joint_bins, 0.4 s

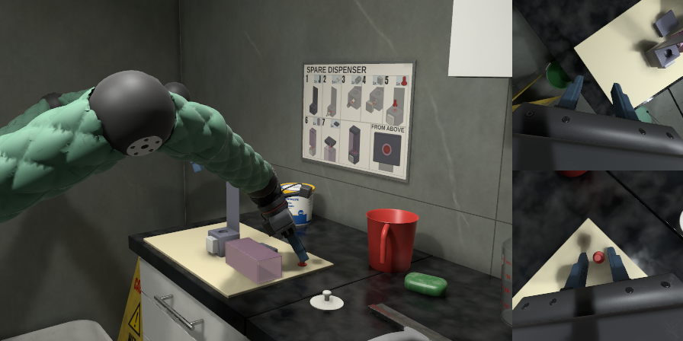R joints 121 15 -126 91 -91 59 -94, 913 14 38, 49 -9 -87, -18 -98 0, 33. L joints 138 65 -120 114 -75 76 22, 713 366 191, 32 -14 -94, -40 -92 0, 48. Torso joints 477. Base. Camera 569 -1074 465, 21 96 -20, 98 -21 0

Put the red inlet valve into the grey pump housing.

128 128 128 128 128 128 128 76 128 128 128 128 128 128 128 111 128 128 128 128
